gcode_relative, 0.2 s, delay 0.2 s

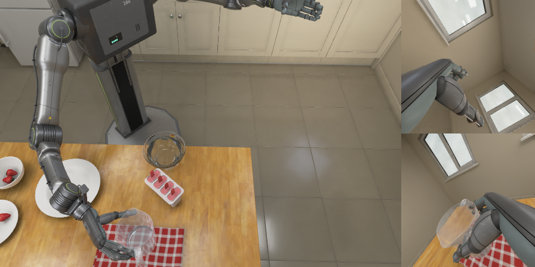R 859 -506 198, 56 70 -45, 79 -61 4, 114, tips 16 -15 146, 25 124 148, 5 116 150, -15 116 144, -33 116 126. L 734 455 523, 73 -67 17, -67 -74 -7, 114, tips 18 13 147, 25 -124 148, 5 -124 149, -15 -125 145, -33 -123 122. Camera 1194 -516 1138, -41 39 -82, 69 73 0

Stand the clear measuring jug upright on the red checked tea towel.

T1 G91 G1 X1.9 Y-7.2 Z-23.5 A0.2 B0.7 C-0.5 S102.4
T1 M100 (index) 0.0 -1.0 0.0
